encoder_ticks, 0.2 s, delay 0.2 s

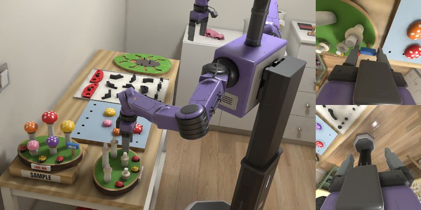R joints 149 43 58 115 99 103 -154, 396 -150 358, 0 0 -100, 0 -100 0, 94. L joints 92 113 70 130 -76 -91 74, 297 450 77, 0 0 -100, 49 -87 0, 54. Torso joints 820. Camera -463 1342 983, 49 -70 -52, -79 -61 8
3739,2535,2704,3361,3173,3224,300,94,3090,3338,2840,3524,1183,1017,2892,54,820

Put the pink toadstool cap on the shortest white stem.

3740,2535,2704,3361,3173,3224,300,94,3094,3346,2876,3535,1224,973,2906,54,820
